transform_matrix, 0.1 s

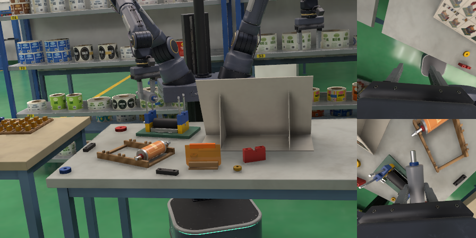R 451 -332 193, 0 0 -100, 34 -94 0, 40. L 426 374 324, 0 0 -100, 0 -100 0, 70. Base. Camera 2252 -457 565, -96 13 -26, 15 98 -8
right matrix: 0.940 0.340 0.004 0.451 0.340 -0.940 -0.004 -0.332 0.003 0.005 -1.000 0.193; gripper: 0.040
left matrix: 1.000 0.000 -0.003 0.426 0.000 -1.000 0.003 0.374 -0.003 -0.003 -1.000 0.324; gripper: 0.070
base: 0.000 0.000 0.000

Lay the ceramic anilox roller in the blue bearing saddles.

right matrix: 0.805 0.593 -0.003 0.422 0.593 -0.805 0.003 -0.298 0.000 -0.004 -1.000 0.213; gripper: 0.000
left matrix: 1.000 -0.001 -0.002 0.426 0.000 -1.000 0.002 0.374 -0.002 -0.002 -1.000 0.324
